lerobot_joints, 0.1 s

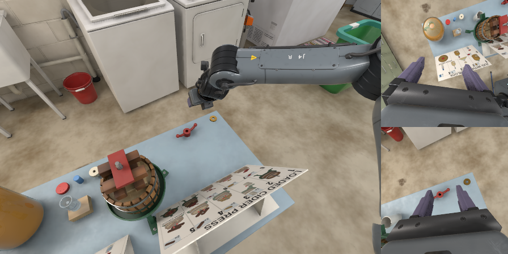R joints 119 42 -125 99 -57 -12 -26, 639 -294 225, 55 -10 -83, -17 -98 0, 56. L joints 168 6 135 78 78 73 4, 434 442 563, 18 -11 -98, -48 -88 1, 94. Torso joints 640. Base. Head -29 53. Camera 225 -36 705, 53 -29 -80, -48 -88 0
{"right_j1.pos": 119.3, "right_j2.pos": 42.2, "right_j3.pos": -125.0, "right_j4.pos": 98.6, "right_j5.pos": -57.5, "right_j6.pos": -12.0, "right_j7.pos": -26.4, "right_grip.pos": 60, "left_j1.pos": 168.1, "left_j2.pos": 6.4, "left_j3.pos": 134.7, "left_j4.pos": 77.9, "left_j5.pos": 77.6, "left_j6.pos": 73.5, "left_j7.pos": 3.7, "left_grip.pos": 100, "t1.pos": 640.0, "forward.pos": 0.0, "left.pos": 0.0, "turn_left.pos": 0.0, "pan.pos": -28.6, "tilt.pos": 53.0}

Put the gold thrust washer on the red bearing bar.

{"right_j1.pos": 113.8, "right_j2.pos": 45.6, "right_j3.pos": -123.8, "right_j4.pos": 94.3, "right_j5.pos": -54.3, "right_j6.pos": -14.1, "right_j7.pos": -32.4, "right_grip.pos": 60, "left_j1.pos": 168.1, "left_j2.pos": 6.4, "left_j3.pos": 134.6, "left_j4.pos": 77.9, "left_j5.pos": 77.7, "left_j6.pos": 73.5, "left_j7.pos": 3.7, "left_grip.pos": 100, "t1.pos": 640.0, "forward.pos": 0.0, "left.pos": -0.2, "turn_left.pos": 0.0, "pan.pos": -28.5, "tilt.pos": 53.0}
